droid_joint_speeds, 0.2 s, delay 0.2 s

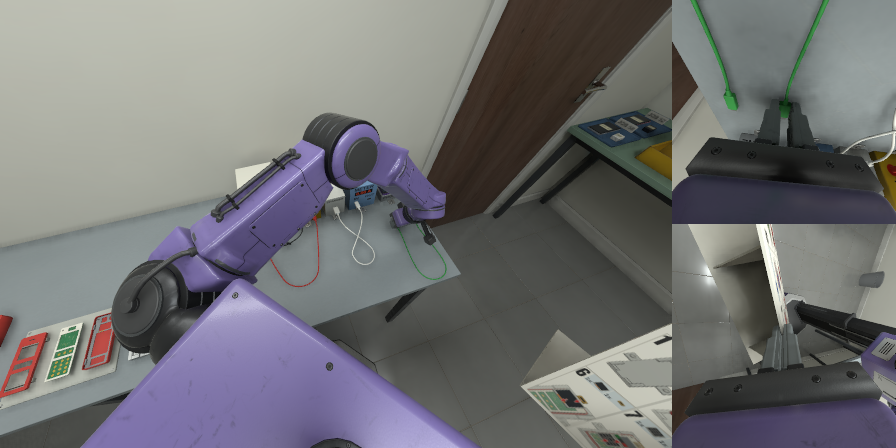R joints 152 58 5 62 7 -147 -31, 376 -595 283, -47 17 -87, -81 30 50, 2. L joints 112 -12 23 73 109 54 -82, 587 91 17, 24 29 -93, -77 64 0, 16. Torso joints 799. Base. Head 32 56. Camera 111 37 652, 47 30 -83, 53 -85 0

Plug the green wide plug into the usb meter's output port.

[0.03, 0.01, -0.01, 0.02, -0.01, 0.00, 0.01, 1.00, 0.42, 0.19, 0.08, 0.42, 0.00, 0.02, -0.04, 1.00, 0.000, 0.000, 0.000, 0.00, 0.00, 0.00]
